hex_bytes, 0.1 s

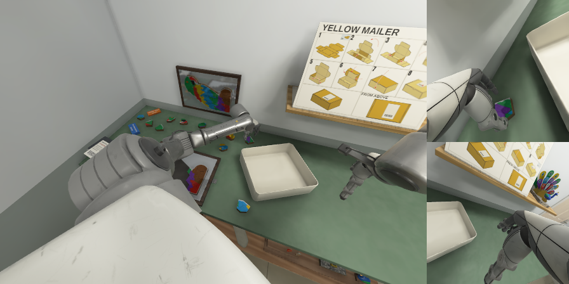R 403 415 225, 0 100 0, 77 0 64, 104, tips 9 -10 133, 25 112 135, 7 113 135, -11 113 131. L 226 669 663, 0 100 -1, -85 0 -53, 38, tips 12 -13 134, 16 -88 135, 7 -47 81, -11 -43 71. Base. Head 50 47. Camera 719, 0 73 68, 100 0 0

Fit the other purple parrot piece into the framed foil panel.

800800800800800800000800800800800800800800800800800800800800800800800800800A0E800800800800800800800800800800800800800800800800800
